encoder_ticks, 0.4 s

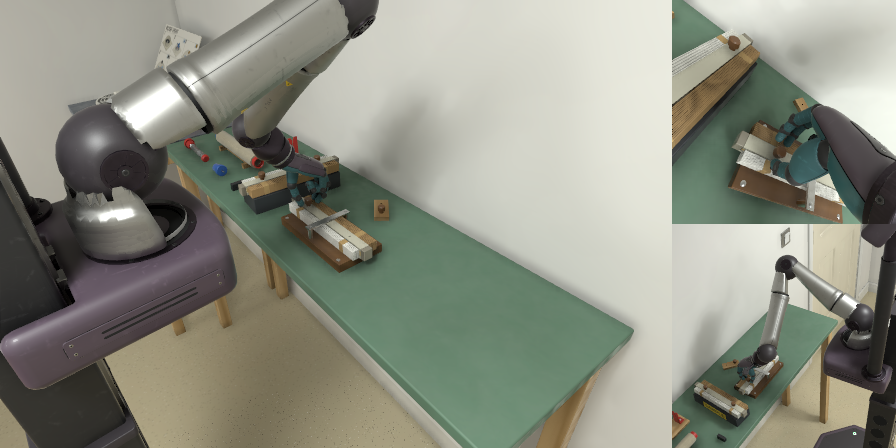R joints 5 69 51 113 58 -65 -51, 469 222 67, 0 -1 -100, 99 -15 0, 25, tips 15 27 124, 24 67 125, 7 67 125, -10 40 66, -21 39 60. Torso joints 832. Base. Camera -29 -531 594, 50 66 -56, 77 -63 -5
2104,2828,2623,3336,2711,1310,1469,25,15,27,124,24,67,125,7,67,125,-10,40,66,-21,39,60,832,0,0,2048

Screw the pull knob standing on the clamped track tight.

2235,2756,2532,3343,2395,1856,1102,25,15,27,124,24,67,125,7,67,125,-10,40,66,-21,39,60,831,0,0,2048
